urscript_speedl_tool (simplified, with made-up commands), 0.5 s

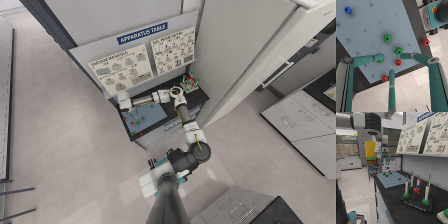R -311 957 435, 0 100 0, -42 0 -91, 45, tips 0 -29 200, 25 15 200, -25 14 199. Base. Camera 1108, 0 90 44, 100 0 0

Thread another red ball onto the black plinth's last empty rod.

speedl(in_tool([-0.059, 0.084, 0.142, 0.00, 0.01, 0.02]), a=5)
rq_move(189)
set_thumb([0.000, 0.000, 0.000])
set_index([0.000, 0.000, 0.000])
set_middle([0.000, 0.000, 0.000])
set_base([0.000, 0.000, 0.000])
